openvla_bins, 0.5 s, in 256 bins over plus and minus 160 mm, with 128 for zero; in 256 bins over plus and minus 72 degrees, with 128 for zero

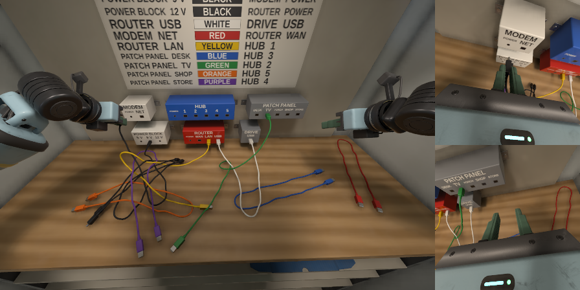R 351 -62 473, -8 0 100, 100 -6 8, 34. L -321 -76 513, 1 9 100, 100 -3 -1, 11. Base. Head 0 40. Camera 479, 0 -76 -64

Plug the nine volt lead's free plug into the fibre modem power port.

128 128 128 128 128 128 78 128 126 150 128 128 128 0 128 128 128 128 128
